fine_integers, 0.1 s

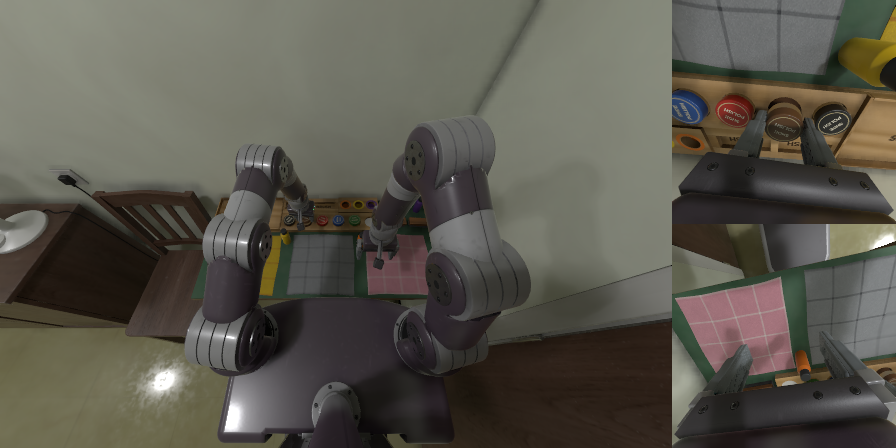R 326 -127 152, 0 0 -100, 0 100 0, 94. L 538 129 55, 21 -1 -98, 10 100 1, 49. Base. Head 0 58. Camera 12 0 845, 53 0 -85, 0 -100 0
32604,-12724,15208,1,-31396,18,9400,53777,12929,5486,1422,29296,-49,4850,0,0,0,15,10102

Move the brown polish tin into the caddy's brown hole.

32588,-12737,15210,0,-31406,19,9400,53868,12933,4989,1405,29285,-32,4467,7,7,1,22,10096
